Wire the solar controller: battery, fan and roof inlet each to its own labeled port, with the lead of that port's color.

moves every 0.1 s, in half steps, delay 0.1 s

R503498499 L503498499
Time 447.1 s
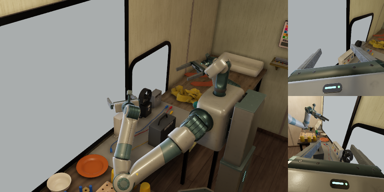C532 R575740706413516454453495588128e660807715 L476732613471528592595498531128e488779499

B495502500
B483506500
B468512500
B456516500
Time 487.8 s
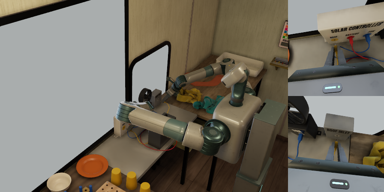C532 R549819740456585530556500583013e659733725 L487818649457586528556500583013e490720559

hold
R492496504 L492498504
R484496509 L484498509
R479498512 L479498512
R481498510 L481498510
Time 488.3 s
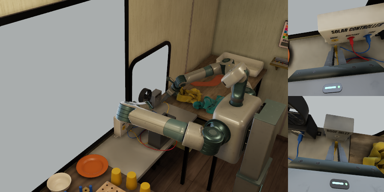C532 R548819741456585530556500583013e658733725 L486818650457586528556500583013e490720559

R487498508 L487498508
R489496507 L489498507
R487496506 L489498507
R484496509 L484498509502500501500
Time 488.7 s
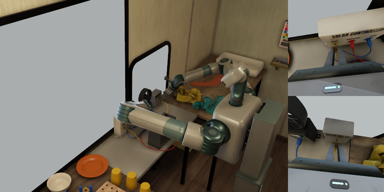C532 R545819743456585530556500583013e655733725 L483819651457586528556500583013e490721560

R476496513 L476498515
R472496520 L470496519
R472496518 L470496519
R475496517
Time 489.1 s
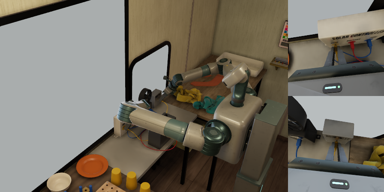C532 R544819744457586529556500583013e652733725 L482819652459587527556500583013e491721561

hold
hold
R478496514 L478498515
hold
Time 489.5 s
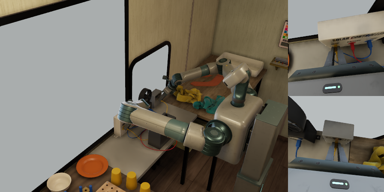C532 R543819744458586528556500583013e651733725 L481819653459587527556500583013e491721561

R492496506 L490498505
R504498495 L503498497
R506496494 L506498494
R506496494
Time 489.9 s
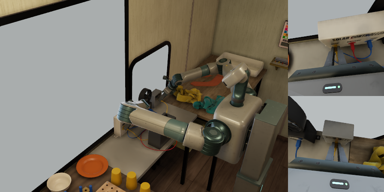C532 R543819744457585529556500583013e652733725 L481819653458586528556500583013e491721561

hold
L504496495
hold
R504496495500500500519 L504496495500500500519
